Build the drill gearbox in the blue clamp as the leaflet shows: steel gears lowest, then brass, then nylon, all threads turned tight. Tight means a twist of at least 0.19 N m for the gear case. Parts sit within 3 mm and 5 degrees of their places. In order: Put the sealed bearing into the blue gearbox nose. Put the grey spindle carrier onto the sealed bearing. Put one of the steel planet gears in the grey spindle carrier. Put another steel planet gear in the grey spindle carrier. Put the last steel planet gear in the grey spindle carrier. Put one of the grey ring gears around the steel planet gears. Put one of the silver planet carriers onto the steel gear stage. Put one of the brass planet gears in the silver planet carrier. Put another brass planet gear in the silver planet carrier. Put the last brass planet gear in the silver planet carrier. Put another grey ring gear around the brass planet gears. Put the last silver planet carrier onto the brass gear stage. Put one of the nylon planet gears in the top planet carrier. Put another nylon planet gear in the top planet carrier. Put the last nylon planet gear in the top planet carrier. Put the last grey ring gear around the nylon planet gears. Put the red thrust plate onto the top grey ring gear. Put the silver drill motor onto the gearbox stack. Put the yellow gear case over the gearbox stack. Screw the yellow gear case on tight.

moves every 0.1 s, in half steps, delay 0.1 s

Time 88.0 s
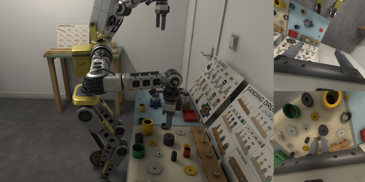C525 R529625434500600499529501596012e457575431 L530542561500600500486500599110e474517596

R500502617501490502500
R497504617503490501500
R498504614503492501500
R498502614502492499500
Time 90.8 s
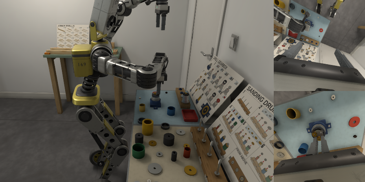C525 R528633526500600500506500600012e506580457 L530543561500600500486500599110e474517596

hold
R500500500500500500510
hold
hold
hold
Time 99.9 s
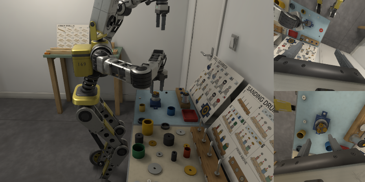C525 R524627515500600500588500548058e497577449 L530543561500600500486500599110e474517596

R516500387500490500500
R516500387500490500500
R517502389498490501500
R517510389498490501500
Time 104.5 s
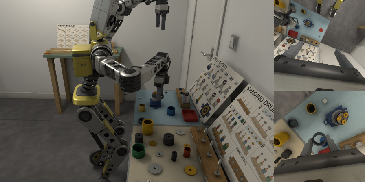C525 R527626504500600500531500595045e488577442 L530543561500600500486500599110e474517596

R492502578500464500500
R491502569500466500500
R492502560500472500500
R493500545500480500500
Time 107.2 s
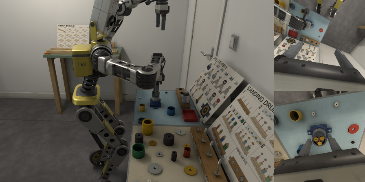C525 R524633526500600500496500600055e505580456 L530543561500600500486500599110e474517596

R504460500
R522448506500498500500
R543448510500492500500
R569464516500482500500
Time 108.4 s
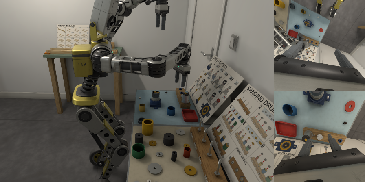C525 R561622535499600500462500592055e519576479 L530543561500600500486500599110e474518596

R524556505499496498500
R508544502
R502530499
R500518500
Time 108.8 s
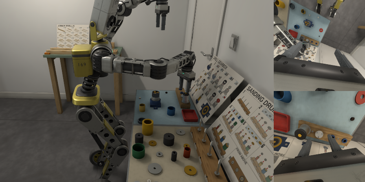C525 R570633536500600500454500589055e520580484 L530543561500600500486500599110e474518596

R500510500
hold
hold
hold
R499518498500500500490
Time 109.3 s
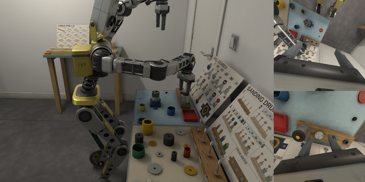C525 R570636536500600500455500589055e520582484 L530543561500600500486500599110e474518596

R499534498
R499534498
R500524500
R500512500
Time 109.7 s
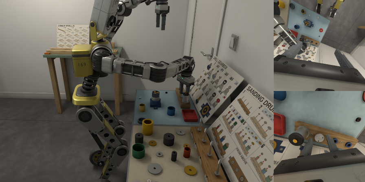C525 R570641536500600500455500589045e520584484 L530543561500600500486500599110e474518596

hold
hold
R500500500500500500460
R500500500500500500460
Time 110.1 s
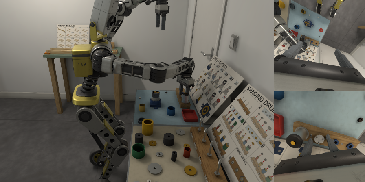C525 R570643536500600500455500589045e520585484 L530543561500600500486500599110e474518596

R500500500500500500460e499492498
hold
R500498500
R500484500
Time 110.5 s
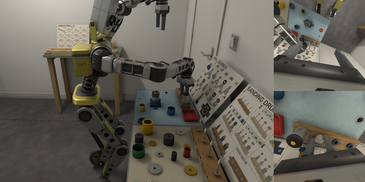C525 R570643536500600500454500589032e520584484 L530543561500600500486500599110e474517596

R498462501
R492434498
R479418496
R450428489
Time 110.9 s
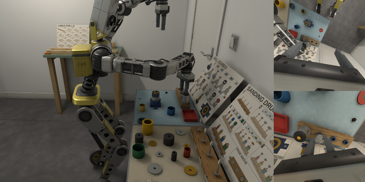C525 R569633536500600500454500589031e520581483 L530543561500600500486500599110e474517596

R423450482
R406476476e473490432
R397494476e467494434
R392502476e465500439
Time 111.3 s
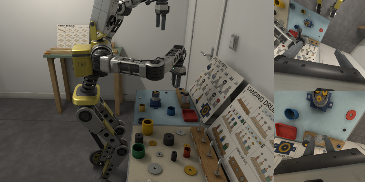C525 R555624533501600500454500589031e516577472 L530543561500600500486500599110e474517596

R395504477e465502446
R408506479
R426504483
R448504490
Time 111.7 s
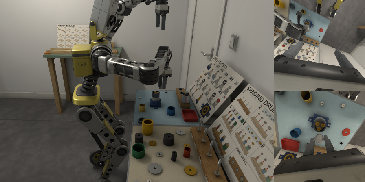C525 R531624527501600500454500589031e508577460 L530543561500600500486500599110e474517596

R467504494
R482502496
R490500499
hold
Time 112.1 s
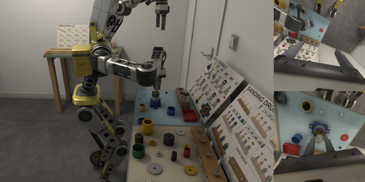C525 R525625526500600500455500589031e506577457 L530543561500600500486500599110e474517596

hold
hold
R500512500
R500524500
R500522500
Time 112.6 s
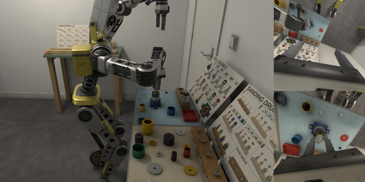C525 R524625526500600500455500589031e506577457 L530543561500600500486500599110e474517596

R500514500
R500512500
R500514500
hold
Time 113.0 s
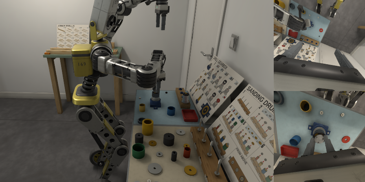C525 R524629526500600500454500589031e505579457 L530543561500600500486500599110e474517596

hold
R502502499500502500510
hold
R500500500500500500500
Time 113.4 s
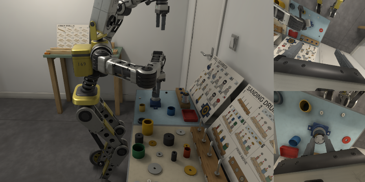C525 R524630526500600500455500589042e505580457 L530543561500600500486500599110e474517596

hold
R500496500
R500486500
R499472494
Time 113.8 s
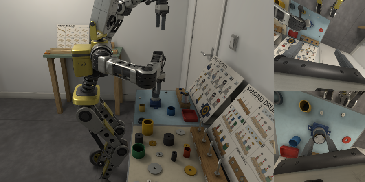C525 R524630526500600500455500589042e505580457 L530543561500600500486500599110e474517596

R495472464500504500500
R491480427500508500500
R489490403500516500500
R487496392500522500500
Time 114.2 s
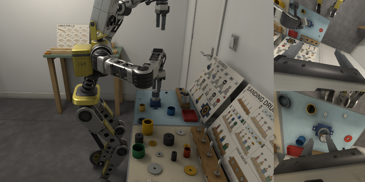C525 R523625518500600500457500591042e499578450 L530543561500600500486500599110e474517596

R485500389500522500500
R485500389500520500500
R485500389498520501500
R487500388498520501500
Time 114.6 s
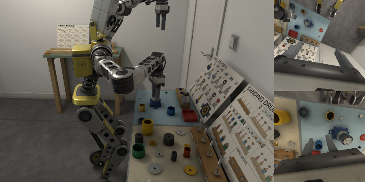C525 R521625498501600501470500596042e478577436 L530543561500600500486500599110e474517596

R487500388498518501500
R487500388500518500500
R485500389500520500500e423498491
R485500389498520501500e433502495
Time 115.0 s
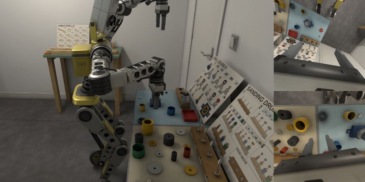C525 R517625471500600501486499599042e457575431 L530543561500600500486500599110e474517596

R487500388498520501500e444502499
R487500388500518500500e453498502
R487500388499518498500e463498503
R487500388497520499500e476498502
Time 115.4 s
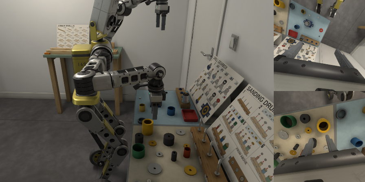C525 R514625446500600501500499600042e444575431 L530543561500600500486500599110e474517596

R487500388498520501500e485500502
R488500390498520501500
R486500391500520500500
R487500388499518498500
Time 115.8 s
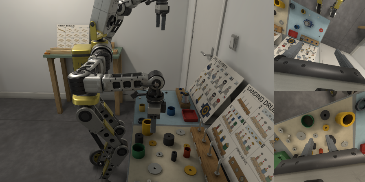C525 R511625422500600501515500599042e440575431 L530543561500600500486500599110e474517596

R487502388497520499500
R488506390498522501500
R490518393498522501500
R490532402497520499500
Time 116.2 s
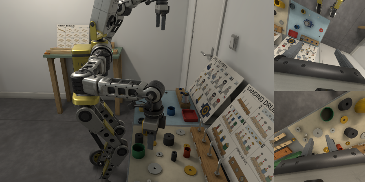C525 R508625401500600501528499596042e444574431 L530542561500600500486500599110e474517596

R494550425497512499500
R497560451
R500550475
R502534492
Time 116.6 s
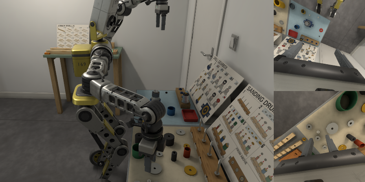C525 R506635382500600501539499592042e453575431 L530543561500600500486500599110e474517596

R502520499
R501512502
hold
hold
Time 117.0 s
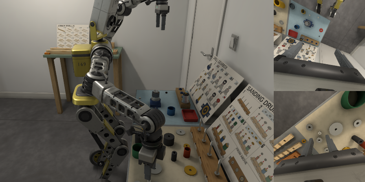C525 R506640381500600500539500592042e455576431 L530542561500600500486500599110e474517596

hold
R502520499500500500481
R503542501
R501548502
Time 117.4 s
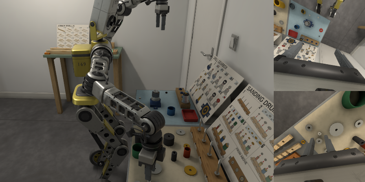C525 R506642381500600500539500592033e455576431 L530543561500600500486500599110e474517596

R501542502
R500532500
R500522500
R500510500
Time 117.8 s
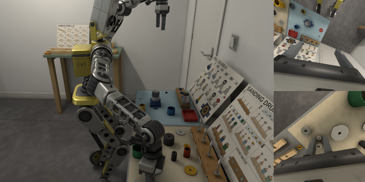C525 R506651381500600500539500592023e458577431 L530543561500600500486500599110e474517596

hold
R500500500
hold
R500500500500500500478
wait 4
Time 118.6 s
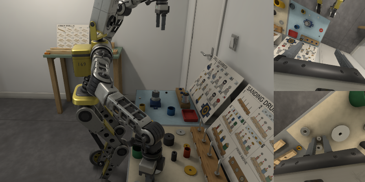C525 R506652381500600500539500592012e458577431 L530543561500600500486500599110e474517596

hold
R500498500
R500486500
R500466500
R500440500
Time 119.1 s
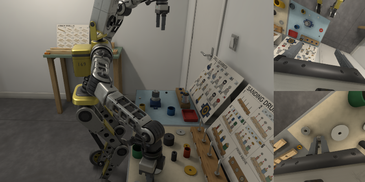C525 R506651381500600500539500592012e458577431 L530543561500600500486500599110e474517596

R502418503
R504406516
R507404533e473498497
R512422558501498502500e468502497
